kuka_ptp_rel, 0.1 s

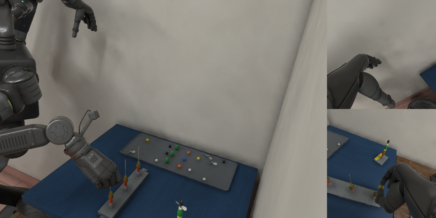R joints 105 142 -94 130 -116 62 -117, 194 -586 123, 28 15 -95, 42 -91 -1, 2, tips 18 34 107, 19 57 109, 7 44 66, -10 41 59, -22 41 54. L joints 161 -11 -92 72 119 -115 104, 298 -96 469, 1 10 -99, -85 -52 -6, 96, tips 15 12 123, 21 -106 124, 4 -106 125, -13 -107 122, -28 -104 102. Torso joints 241. Base. Camera -30 -1172 693, 50 74 -45, 84 -54 6

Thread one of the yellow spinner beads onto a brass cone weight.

R: PTP_REL {A1 0.72, A2 0.25, A3 -3.13, A4 -0.55, A5 -2.35, A6 -1.79, A7 0.33}
R: GRIP(0.0)
L: PTP_REL {A1 -0.04, A2 0.02, A3 -0.02, A4 0.07, A5 0.00, A6 0.05, A7 0.04}
